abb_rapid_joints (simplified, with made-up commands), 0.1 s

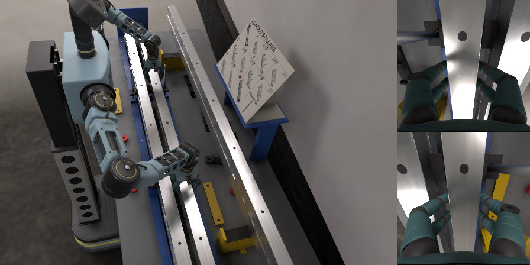R joints 65 86 -91 120 75 -68 36, 357 -363 128, 1 0 -100, 100 1 1, 45, tips 19 -30 130, 19 32 131, -19 32 131, -19 -30 131. L joints 92 88 -120 121 75 -67 37, 348 366 127, 0 0 -100, -100 -1 0, 45, tips 19 29 130, 19 -33 131, -19 -32 131, -19 29 131. Torso joints 738. Base. Camera 136 -1065 1265, 23 64 -74, 96 -25 8
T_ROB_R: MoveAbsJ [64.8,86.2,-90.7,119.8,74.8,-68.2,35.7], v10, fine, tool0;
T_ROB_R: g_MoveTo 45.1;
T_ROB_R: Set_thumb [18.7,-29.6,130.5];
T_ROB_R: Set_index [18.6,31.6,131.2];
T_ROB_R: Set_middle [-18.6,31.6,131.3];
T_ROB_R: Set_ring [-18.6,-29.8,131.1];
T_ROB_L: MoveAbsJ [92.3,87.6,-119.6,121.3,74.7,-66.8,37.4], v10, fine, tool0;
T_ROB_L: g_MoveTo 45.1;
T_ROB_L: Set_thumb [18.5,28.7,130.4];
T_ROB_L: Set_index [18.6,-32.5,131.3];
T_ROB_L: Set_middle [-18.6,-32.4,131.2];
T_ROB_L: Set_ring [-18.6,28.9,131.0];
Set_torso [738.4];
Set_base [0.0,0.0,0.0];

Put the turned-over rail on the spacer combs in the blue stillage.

T_ROB_R: MoveAbsJ [64.8,85.9,-90.7,119.4,74.9,-68.4,35.6], v20, fine, tool0;
T_ROB_R: g_MoveTo 51.3;
T_ROB_R: Set_thumb [18.7,-33.6,130.5];
T_ROB_R: Set_index [18.6,35.6,131.2];
T_ROB_R: Set_middle [-18.6,35.6,131.3];
T_ROB_R: Set_ring [-18.6,-33.8,131.1];
T_ROB_L: MoveAbsJ [92.2,87.4,-119.6,120.9,74.9,-66.7,37.2], v20, fine, tool0;
T_ROB_L: g_MoveTo 51.3;
T_ROB_L: Set_thumb [18.5,32.7,130.4];
T_ROB_L: Set_index [18.6,-36.5,131.3];
T_ROB_L: Set_middle [-18.6,-36.4,131.2];
T_ROB_L: Set_ring [-18.6,32.9,131.0];
